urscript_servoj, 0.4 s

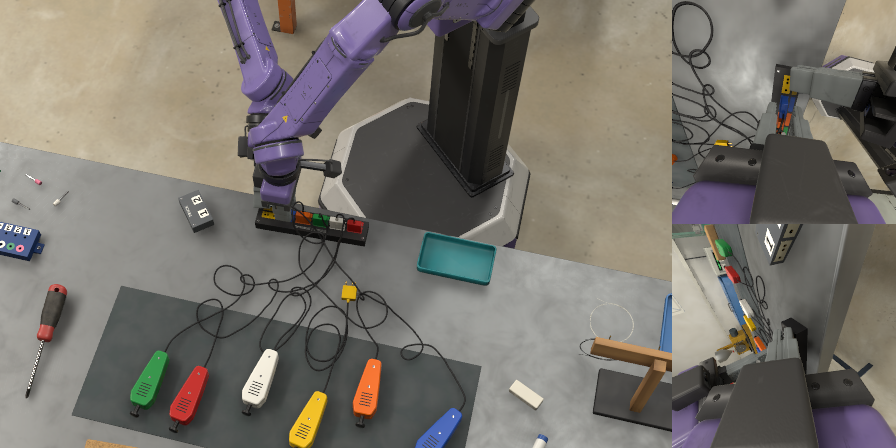R joints 65 5 87 80 15 34 -49, 531 222 37, 49 71 -50, -28 -42 -86, 3. L joints 136 10 4 101 -5 -42 -24, 506 266 58, -1 -1 -100, -69 -73 1, 23. Torso joints 769. Camera 907 1184 1755, -24 -43 -87, -86 51 -2
servoj([1.1278, 0.0838, 1.5136, 1.3930, 0.2673, 0.5981, -0.8631]) # right
rq_move(248) # right
servoj([2.3793, 0.1704, 0.0620, 1.7681, -0.0792, -0.7386, -0.4179]) # left
rq_move(193) # left
set_torso([0.769])

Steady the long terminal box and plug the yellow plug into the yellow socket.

servoj([1.1944, 0.2361, 1.5546, 1.7112, 0.2113, 0.6625, -0.8579]) # right
rq_move(226) # right
servoj([2.5474, 0.2226, -0.0579, 1.7815, 0.0270, -0.8900, -0.2846]) # left
rq_move(187) # left
